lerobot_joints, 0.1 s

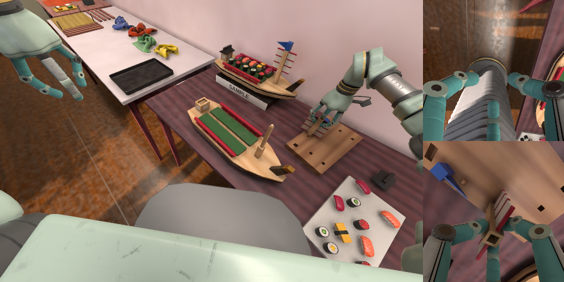R joints 79 42 -72 64 -141 116 18, 601 -377 115, 0 0 -100, -80 60 0, 18, tips 0 -17 145, 16 8 146, -15 8 146. L joints 129 70 -97 110 -126 147 -19, 368 392 358, 0 0 -100, 100 -6 0, 46, tips 0 31 146, 27 -16 147, -26 -16 147. Torso joints 360. Base. Camera 99 11 585, 58 8 -81, 14 -99 0
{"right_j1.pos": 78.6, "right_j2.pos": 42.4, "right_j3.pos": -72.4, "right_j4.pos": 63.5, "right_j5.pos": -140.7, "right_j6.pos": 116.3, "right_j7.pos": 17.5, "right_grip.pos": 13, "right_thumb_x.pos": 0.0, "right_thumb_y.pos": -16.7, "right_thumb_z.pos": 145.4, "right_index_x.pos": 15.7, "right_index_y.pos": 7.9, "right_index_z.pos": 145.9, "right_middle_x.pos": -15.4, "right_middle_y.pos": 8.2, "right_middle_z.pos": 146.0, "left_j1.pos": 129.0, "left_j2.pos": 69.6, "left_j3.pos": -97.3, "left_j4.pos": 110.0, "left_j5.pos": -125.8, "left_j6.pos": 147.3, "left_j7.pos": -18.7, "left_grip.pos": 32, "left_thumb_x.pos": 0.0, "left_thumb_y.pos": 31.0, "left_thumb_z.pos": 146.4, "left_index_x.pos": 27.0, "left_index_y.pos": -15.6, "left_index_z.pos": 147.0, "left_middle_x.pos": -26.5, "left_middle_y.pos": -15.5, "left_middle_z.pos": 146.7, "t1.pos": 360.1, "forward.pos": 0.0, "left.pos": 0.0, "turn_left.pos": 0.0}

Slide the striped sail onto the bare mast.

{"right_j1.pos": 81.0, "right_j2.pos": 42.9, "right_j3.pos": -73.6, "right_j4.pos": 64.7, "right_j5.pos": -140.4, "right_j6.pos": 118.6, "right_j7.pos": 16.2, "right_grip.pos": 3, "right_thumb_x.pos": 0.0, "right_thumb_y.pos": -5.8, "right_thumb_z.pos": 139.8, "right_index_x.pos": -0.7, "right_index_y.pos": 0.1, "right_index_z.pos": 136.7, "right_middle_x.pos": 0.9, "right_middle_y.pos": 0.1, "right_middle_z.pos": 136.7, "left_j1.pos": 129.1, "left_j2.pos": 69.6, "left_j3.pos": -97.3, "left_j4.pos": 110.0, "left_j5.pos": -125.8, "left_j6.pos": 147.3, "left_j7.pos": -18.7, "left_grip.pos": 32, "left_thumb_x.pos": 0.0, "left_thumb_y.pos": 30.7, "left_thumb_z.pos": 146.8, "left_index_x.pos": 27.1, "left_index_y.pos": -15.8, "left_index_z.pos": 146.9, "left_middle_x.pos": -26.6, "left_middle_y.pos": -15.7, "left_middle_z.pos": 146.7, "t1.pos": 360.1, "forward.pos": 0.0, "left.pos": 0.0, "turn_left.pos": 0.0}
